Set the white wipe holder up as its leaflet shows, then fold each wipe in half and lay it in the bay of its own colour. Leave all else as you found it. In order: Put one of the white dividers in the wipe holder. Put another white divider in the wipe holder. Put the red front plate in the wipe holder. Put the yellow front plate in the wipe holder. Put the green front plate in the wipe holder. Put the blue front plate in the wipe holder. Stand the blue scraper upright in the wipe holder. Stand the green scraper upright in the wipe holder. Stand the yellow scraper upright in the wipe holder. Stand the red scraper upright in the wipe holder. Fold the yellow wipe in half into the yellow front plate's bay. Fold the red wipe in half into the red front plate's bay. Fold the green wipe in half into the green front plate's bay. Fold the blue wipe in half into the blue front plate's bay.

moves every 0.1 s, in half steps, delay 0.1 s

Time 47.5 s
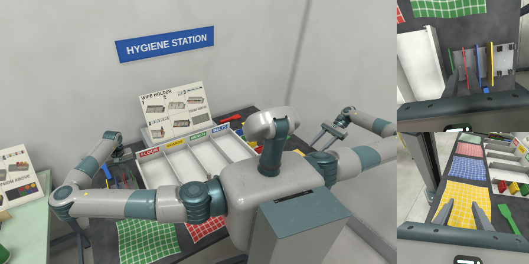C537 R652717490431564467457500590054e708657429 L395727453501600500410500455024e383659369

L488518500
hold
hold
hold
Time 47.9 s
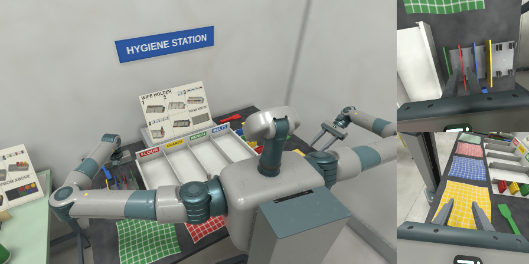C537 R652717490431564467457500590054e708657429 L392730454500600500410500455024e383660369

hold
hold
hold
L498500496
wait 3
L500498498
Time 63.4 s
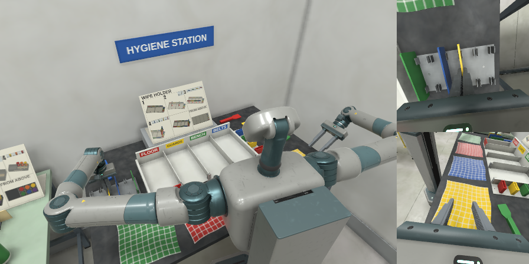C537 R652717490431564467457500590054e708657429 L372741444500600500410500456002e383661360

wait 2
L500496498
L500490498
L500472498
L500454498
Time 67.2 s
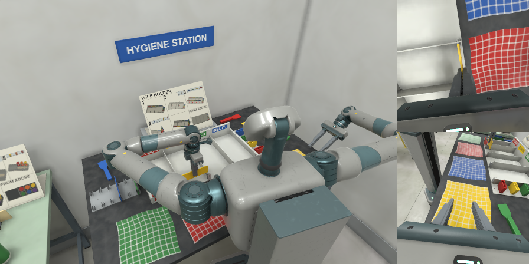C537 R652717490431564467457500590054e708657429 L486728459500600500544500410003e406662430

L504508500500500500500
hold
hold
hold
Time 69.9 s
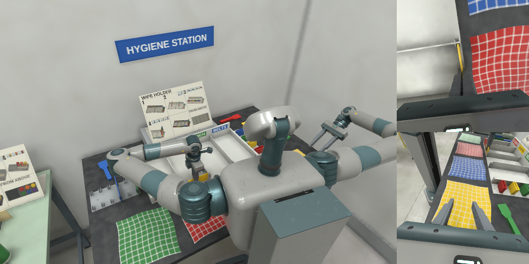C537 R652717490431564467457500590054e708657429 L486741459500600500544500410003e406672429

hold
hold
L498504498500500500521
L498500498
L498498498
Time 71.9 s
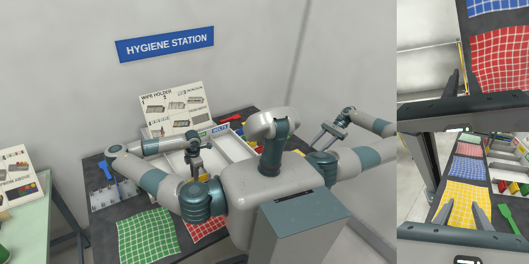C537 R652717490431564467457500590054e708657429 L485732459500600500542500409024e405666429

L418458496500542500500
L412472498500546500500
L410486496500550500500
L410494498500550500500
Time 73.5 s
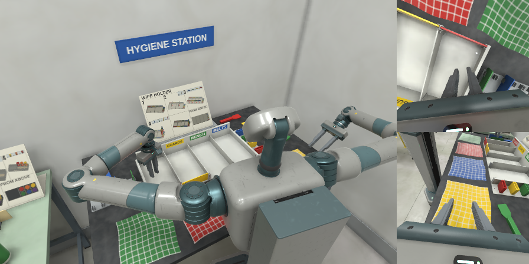C537 R652717490431564467457500590054e708657429 L430724459500600500441500419024e385659387

L408500498502552500500
L410500498500550502500
L416504498500546502500
L424510498500540502500
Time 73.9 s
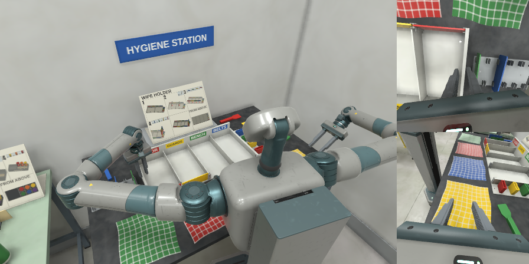C537 R652717490431564467457500590054e708657429 L416724459501600500421501439024e384659379

L438520498500528502500
L452530497500518502500
L466540499
L478546499
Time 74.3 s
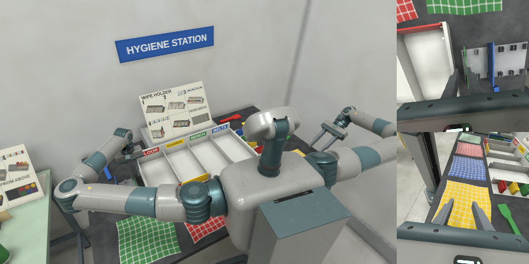C537 R652717490431564467457500590054e708657429 L405727459500600500411500455024e383660376

L488550498
L494552498
L498548498
L500544498
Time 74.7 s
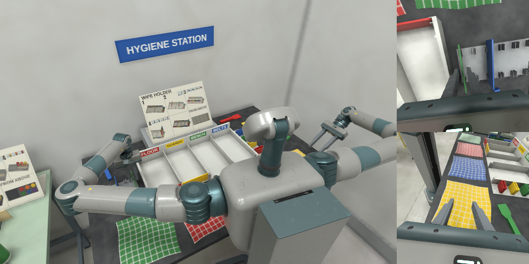C537 R652717490431564467457500590054e708657429 L402735459500600500410500456024e383662376

L500532498
L500520498
hold
hold
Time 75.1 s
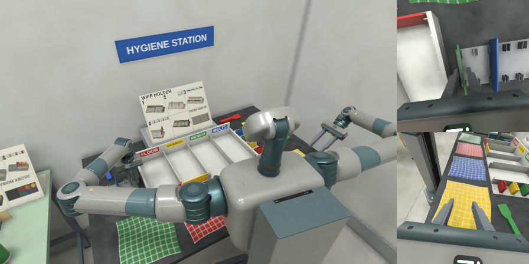C537 R652717490431564467457500590054e708657429 L402741459500600500410500456024e384664376

hold
L498500498502500500476
hold
hold
hold
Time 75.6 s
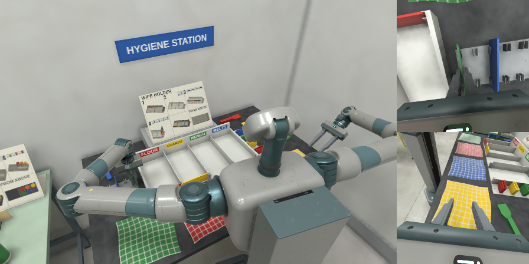C537 R652717490431564467457500590054e708657429 L402741459500600500410500456003e384664376

L500498498
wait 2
L500494498
L500488498
L500472498
L500452498
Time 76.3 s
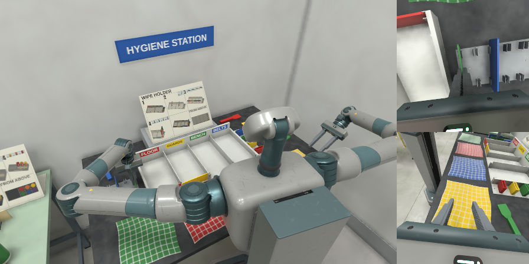C537 R652717490431564467457500590054e708657429 L402741459500600501410500456003e383664376

L500434498
L502424498498498500500e498474502
L512424498498494498500e500474508
L526428501498486498500e500476514
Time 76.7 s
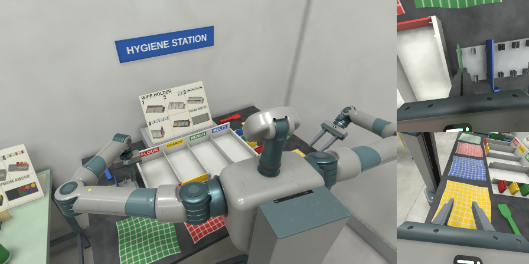C537 R652717490431564467457500590054e708657429 L402732459500600501410500456003e383662375

L552442507500474500500e503482526
L576458510500464500500
L602474513500456500500
L618484515500452498500
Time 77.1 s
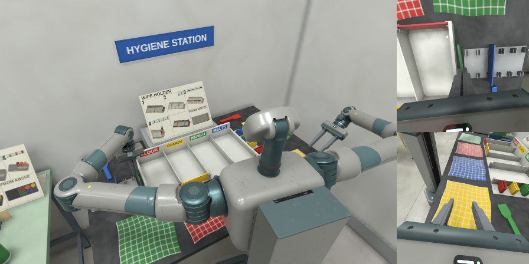C537 R652717490431564467457500590054e708657429 L409722460500600500416500446003e384658378

L626494517500452498500
L628498517500450498500
L630500517500450498500e524496591
L632500517500450498500
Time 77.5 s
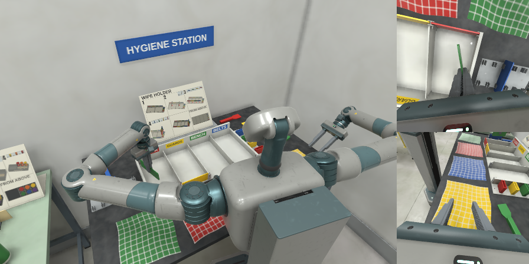C537 R652717490431564467457500590054e708657429 L428721463500600500433500426003e386658389

L634500516500450498500
L636500516500450498500
L634500516500448498500
L634500516500448500500
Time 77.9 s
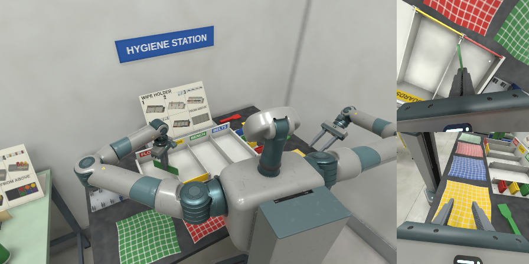C537 R652717490431564467457500590054e708657429 L450721466500600500456500410003e391658405

L634500516500448500500
L634500516500448498500e569498610
L632498517502450498500
L630498517502450498500
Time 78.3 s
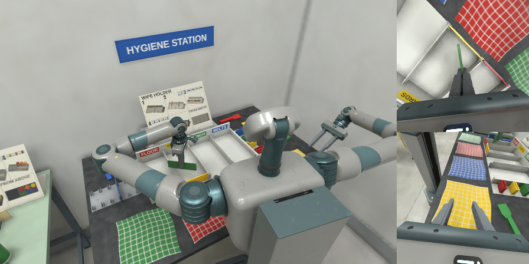C537 R652717490431564467457500590054e708657429 L471721469499600500483499401003e400658423

L632500517502450498500
L632500517500450498500
L634500516500450498500
L632500515500450500500
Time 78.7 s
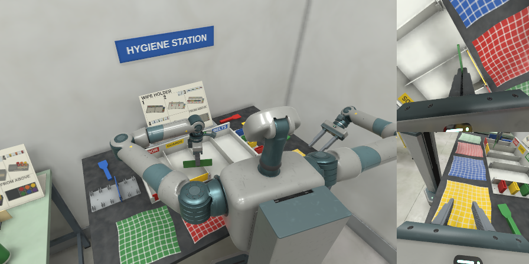C537 R652717490431564467457500590054e708657429 L492721472500600500511500401003e414658440

L626504515502452500500e606500581
L614508513502458500500e600498569
L588518510502470498500
L562528506502482498500
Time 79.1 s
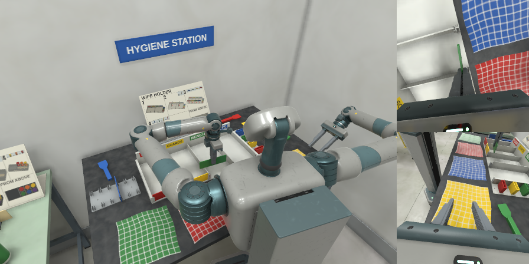C537 R652717490431564467457500590054e708657429 L513722475499600500537500407003e431658454

L538534503
L524536501
L514528500
L508518498
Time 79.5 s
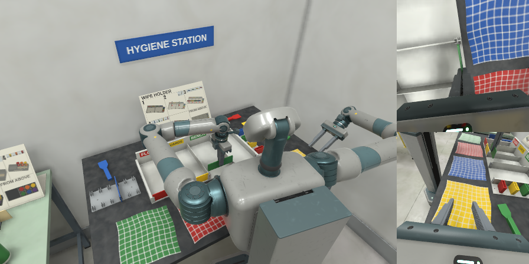C537 R652717490431564467457500590054e708657429 L521727477500600500544500410003e438661458

hold
hold
L500498498
hold
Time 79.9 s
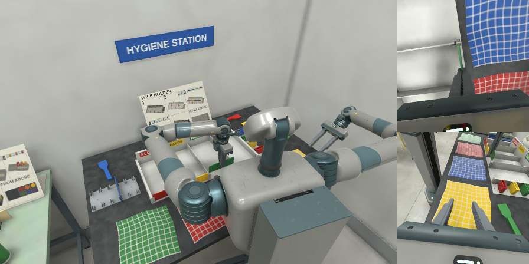C537 R652717490431564467457500590054e708657429 L523730477500600500544500410003e439662458

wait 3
L500500498
L500504500
L500508500498500500500
L500512500
L500516498
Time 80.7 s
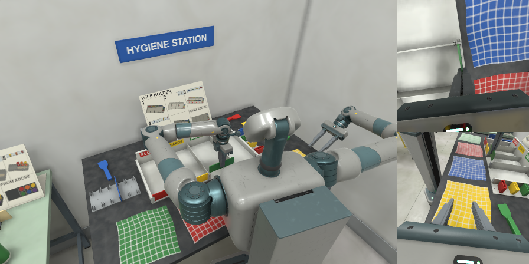C537 R652717490431564467457500590054e708657429 L523730477500600500544500410003e440663459

L500518498
L500522496
L500524496
L498528498
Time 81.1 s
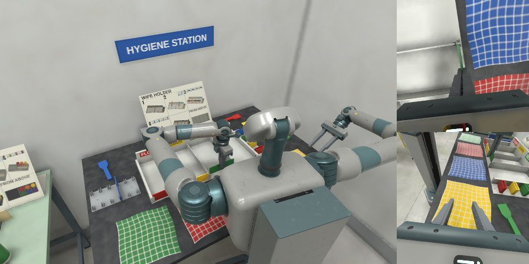C537 R652717490431564467457500590054e708657429 L523734477500600499544499410003e440665459

L498530498
L498530498
L500530498
L500526498
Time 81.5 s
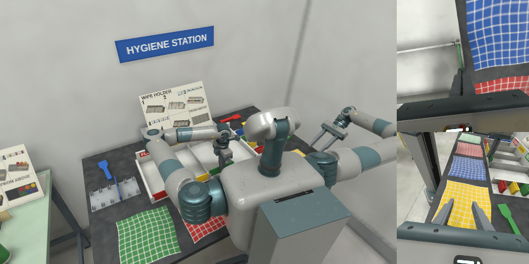C537 R652717490431564467457500590054e708657429 L523739477500600499544499410003e440668458

L500522498
L498516498
L498510498
hold
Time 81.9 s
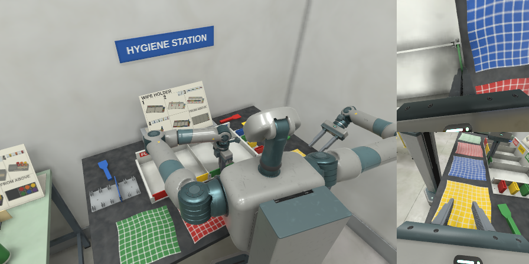C537 R652717490431564467457500590054e708657429 L523741477500600499544500410003e441670458

hold
L498504498500498498521
L498500498
L498496498
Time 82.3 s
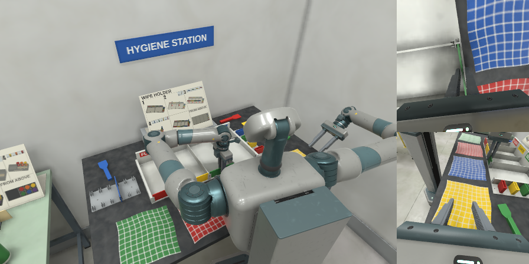C537 R652717490431564467457500590054e708657429 L523742477500600499544499410024e441670458

L500490496502500500500
hold
hold
hold
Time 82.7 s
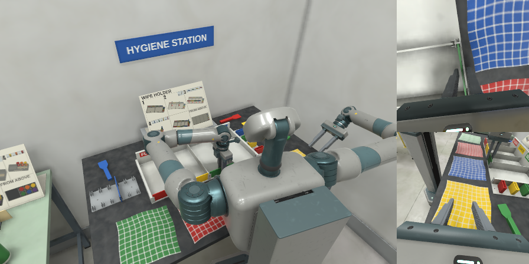C537 R652717490431564467457500590054e708657429 L523741477500600500545500411024e440670458

hold
hold
L498498498
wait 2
L498496498
L498490498
L500474498
L498458498
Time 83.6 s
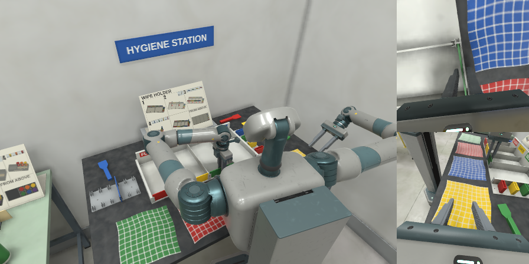C537 R652717490431564467457500590054e708657429 L523741477500600500545500410024e440670458

L492440496500504500500
L482432494500510500500
L460432489500520500500
L436438486500530500500
